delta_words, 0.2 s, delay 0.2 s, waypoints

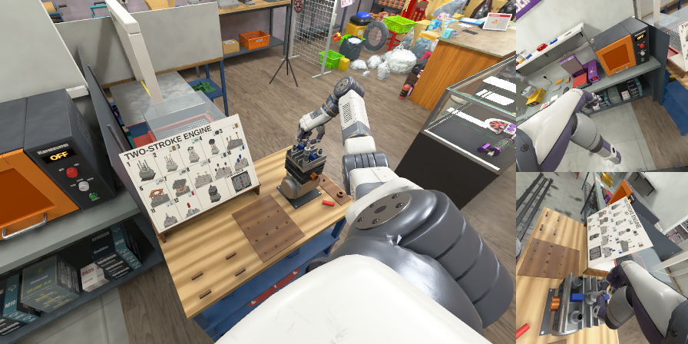R 181 551 654, 0 100 0, -100 0 -8, 3, tips 18 32 107, 18 56 109, 6 43 74, -10 40 66, -22 39 60. L -575 310 -157, 12 98 12, 70 0 -71, 96, tips 15 12 123, 21 -106 124, 4 -106 125, -13 -107 122, -28 -104 102. Base. Head -44 47. Camera 824, 0 73 68, 100 0 0

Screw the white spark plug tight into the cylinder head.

R right 2 down 2 cw 43 tipright 1 close 3t505533475i507475475m500500495r500500496l501501496 L right 0 tipaway 0 B500500500 E502500
